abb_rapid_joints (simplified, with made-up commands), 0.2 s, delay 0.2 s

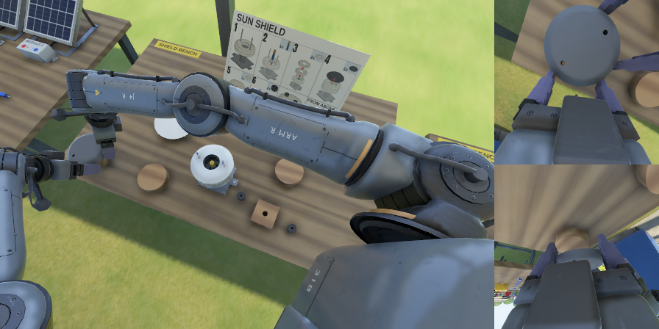R joints 89 -4 -129 24 -41 40 -97, 744 -52 77, 23 34 -91, -86 51 -3, 80. L joints 89 -5 -132 22 -39 42 85, 745 48 77, 23 -33 -91, -87 -50 -3, 80. Torso joints 362. Camera 193 -47 671, 22 -32 -92, -82 -58 0
T_ROB_R: MoveAbsJ [89.4,-4.1,-129.4,24.1,-40.9,39.9,-96.7], v10, fine, tool0;
T_ROB_R: g_MoveTo 80.2;
T_ROB_L: MoveAbsJ [89.1,-5.5,-132.2,22.3,-39.2,42.4,84.8], v10, fine, tool0;
T_ROB_L: g_MoveTo 80.0;
Set_torso [361.8];

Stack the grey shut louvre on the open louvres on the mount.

T_ROB_R: MoveAbsJ [89.2,-4.1,-128.7,23.7,-41.3,39.9,-97.8], v20, fine, tool0;
T_ROB_R: g_MoveTo 79.9;
T_ROB_L: MoveAbsJ [89.1,-5.7,-132.9,22.3,-38.2,43.1,85.4], v20, fine, tool0;
T_ROB_L: g_MoveTo 79.6;
Set_torso [373.6];
